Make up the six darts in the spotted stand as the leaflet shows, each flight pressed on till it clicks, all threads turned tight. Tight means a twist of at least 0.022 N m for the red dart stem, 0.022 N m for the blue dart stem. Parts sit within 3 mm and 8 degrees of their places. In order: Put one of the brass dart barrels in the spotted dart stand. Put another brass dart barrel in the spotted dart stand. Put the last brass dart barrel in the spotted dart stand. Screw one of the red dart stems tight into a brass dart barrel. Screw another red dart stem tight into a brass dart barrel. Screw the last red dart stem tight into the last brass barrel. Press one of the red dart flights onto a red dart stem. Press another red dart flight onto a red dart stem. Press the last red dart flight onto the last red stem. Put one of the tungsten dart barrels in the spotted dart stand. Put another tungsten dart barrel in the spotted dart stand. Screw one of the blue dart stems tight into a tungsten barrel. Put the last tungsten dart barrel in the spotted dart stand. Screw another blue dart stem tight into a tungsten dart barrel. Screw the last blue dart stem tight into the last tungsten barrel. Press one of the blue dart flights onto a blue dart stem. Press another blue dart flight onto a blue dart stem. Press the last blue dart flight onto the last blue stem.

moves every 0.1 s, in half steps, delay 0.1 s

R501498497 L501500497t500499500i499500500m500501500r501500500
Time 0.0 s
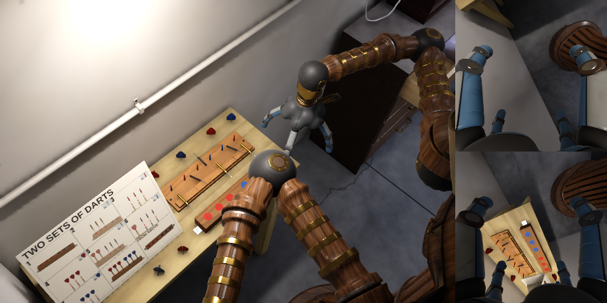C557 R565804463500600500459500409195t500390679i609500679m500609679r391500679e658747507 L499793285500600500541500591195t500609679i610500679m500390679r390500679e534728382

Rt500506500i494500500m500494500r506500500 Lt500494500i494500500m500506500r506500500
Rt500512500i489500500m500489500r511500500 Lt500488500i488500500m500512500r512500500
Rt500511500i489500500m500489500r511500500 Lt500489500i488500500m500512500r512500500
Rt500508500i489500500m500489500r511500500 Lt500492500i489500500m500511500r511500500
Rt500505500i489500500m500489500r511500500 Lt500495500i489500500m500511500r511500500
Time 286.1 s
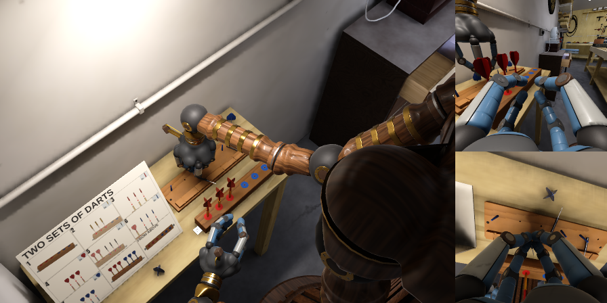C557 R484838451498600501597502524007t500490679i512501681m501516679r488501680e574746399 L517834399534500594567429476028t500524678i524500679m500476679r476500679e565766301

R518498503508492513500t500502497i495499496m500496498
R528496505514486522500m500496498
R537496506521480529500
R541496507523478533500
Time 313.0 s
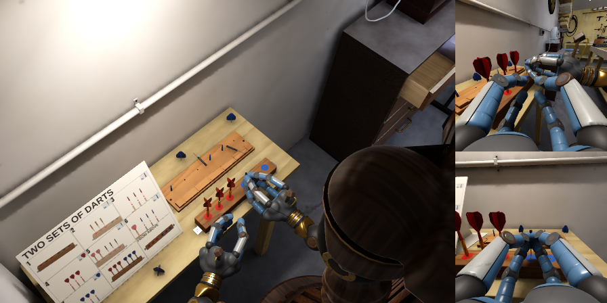C557 R529833438426492567543571555000t500490679i510500680m500510678r489500678e654765381 L517834399534500594567429476028t500524678i524500679m500476679r476500679e565766301

R505504496
hold
hold
hold
R503498499
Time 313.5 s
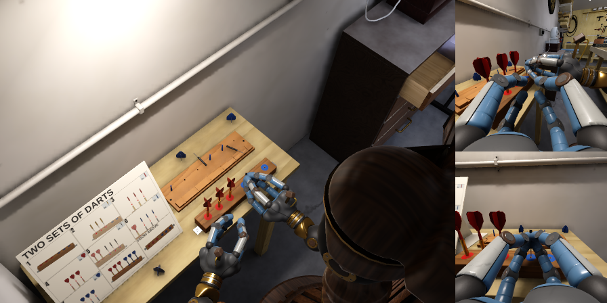C557 R529833438426491567542571556000t500490679i510500680m500510678r489500678e653765381 L517834399534500594567429476028t500524678i524500679m500476679r476500679e565766301

R503494499500500500500
R503490499
R503488499
hold
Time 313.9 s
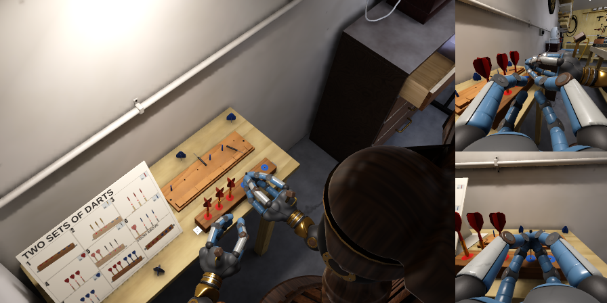C557 R529832438426491567542571556000t500490679i510500680m500510678r489500678e655765380 L517834399534500594567429476028t500524678i524500679m500476679r476500679e565766301

hold
hold
R503496495502500501500
R506496492
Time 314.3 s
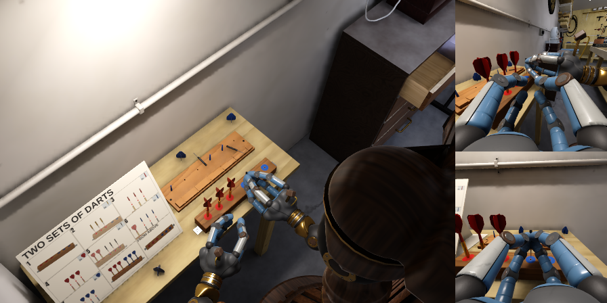C557 R529831437426491567542571556000t500490679i510500680m500510678r489500678e655765380 L517834399534500594567429476028t500524678i524500679m500476679r476500679e565766301

R505500496502498501500
R500502500
R498506503
R497508505
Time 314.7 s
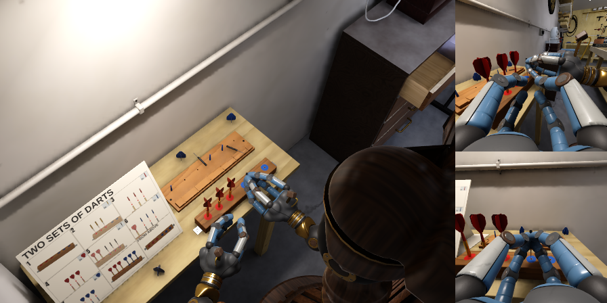C557 R529832437426490566541571557000t500490679i510500680m500510678r489500678e654765381 L517834399534500594567429476028t500524678i524500679m500476679r476500679e565766301

R499506502
R503504499
R504502498
R504502498
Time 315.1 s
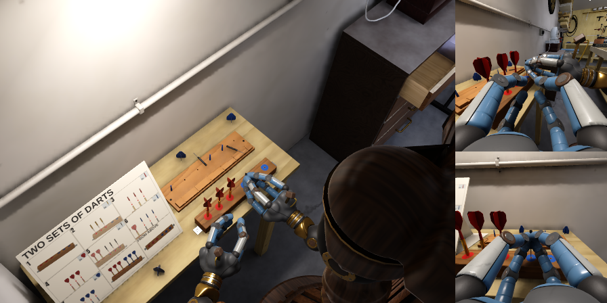C557 R529833437426490566541571557000t500490679i510500680m500510678r489500678e653765382 L517834399534500594567429476028t500524678i524500679m500476679r476500679e565766301

hold
hold
hold
R502508497
R504516498
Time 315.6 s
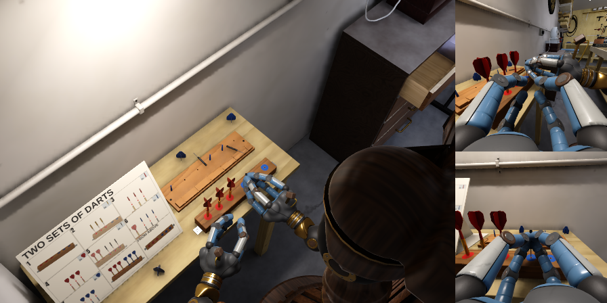C557 R529833438426490566541571557000t500490679i510499680m500510678r489500678e652766382 L517834399534500594567429476028t500524678i524500679m500476679r476500679e565766301

R504522498
R506526499
R506526499
R503514499
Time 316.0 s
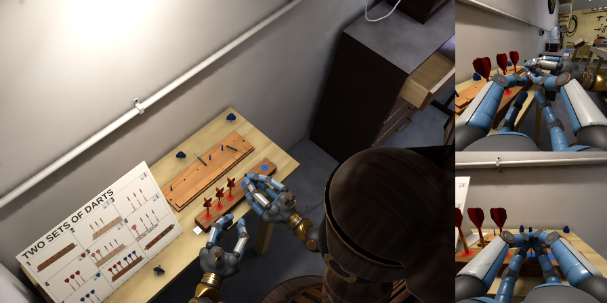C557 R529836437426489566541571558000t500489679i511498680m501508677r490499678e650766385 L517834399534500594567430476028t500524678i524500679m500476679r476500679e565766301

hold
hold
hold
hold
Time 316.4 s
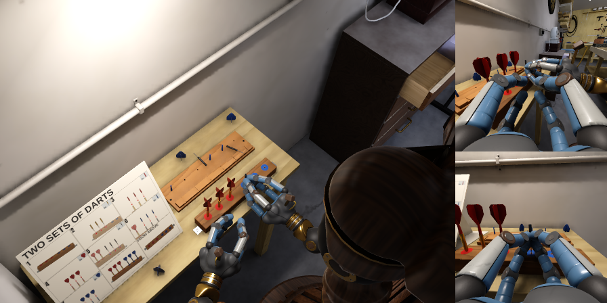C557 R529837437426489566541571557000t500489679i511498680m501508677r490499678e649766385 L517834399534500594567430476028t500524678i524500679m500476679r476500679e565766301

R503502499500500500500
R503496499
R500494500500500500500
hold
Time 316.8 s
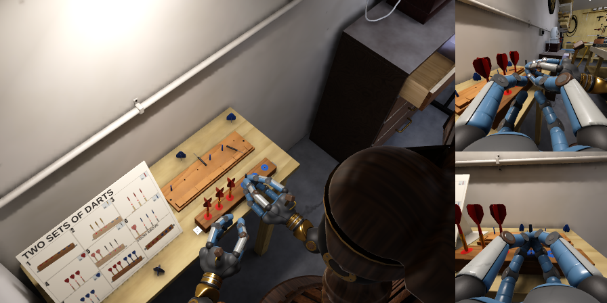C557 R529837437426489566541571557000t500490679i511499680m501509678r490500678e650766384 L517834399534500594567429476028t500524678i524500679m500476679r476500679e565766301

R499496502
R501498503
hold
hold
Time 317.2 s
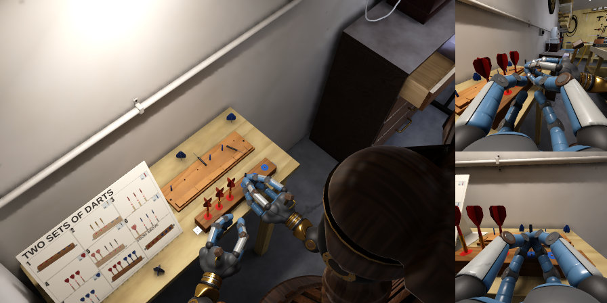C557 R528836438426489566541571557000t500490679i511499680m501509678r490500678e649766385 L517834399534500594567429476028t500524678i524500679m500476679r476500679e565766301

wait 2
R504500498
hold
R503502499
R503502499
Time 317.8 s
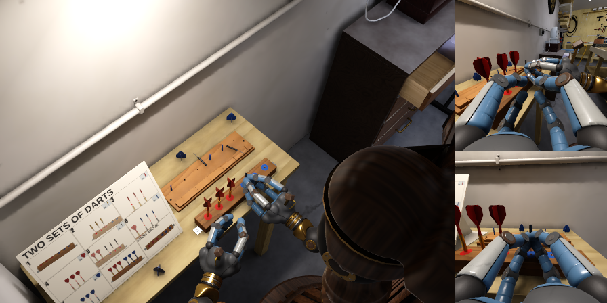C557 R529837438426489566541571557000t500490679i511499680m501509678r490500678e649766385 L517834399534500594567429476028t500524678i524500679m500476679r476500679e565766301

R503504499
R503506499
R503506499
hold
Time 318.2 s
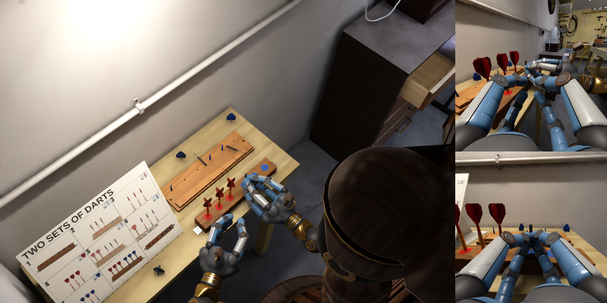C557 R529838438426489566541571557000t500490679i511499680m501509678r490500678e648766386 L517834399534500594567429476028t500524678i524500679m500476679r476500679e565766301

hold
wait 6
Rt500510494i482501489m499486491r515500491
Rt500504496i491501493m499494495r507500495
Rt500496500i502501498m499503500r498500500
